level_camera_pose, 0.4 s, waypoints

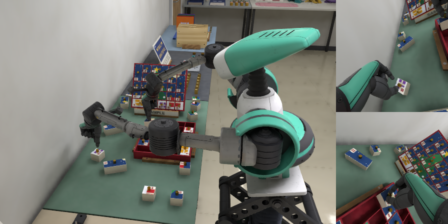R -93 737 1363, 9 99 -13, -34 16 93, 1, tips 15 34 125, 16 57 127, 7 44 67, -10 42 60, -21 40 55. L -302 742 1151, 0 100 0, 43 0 -90, 10, tips 15 -29 124, 15 -65 126, 6 -43 74, -10 -40 66, -22 -39 59. Base. Camera 826, 0 46 89, 100 0 0
R477684591509599487466516593001t500500500i500500500m500500500r500500500l500500500 L425685538500600500543500410010t500500500i500500500m500500500r500500500l500500500 B500500500

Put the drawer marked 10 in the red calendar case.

R476686592510599486466517592000t500507498i501493498m500500501 L425688538501600500542500409010l500500499
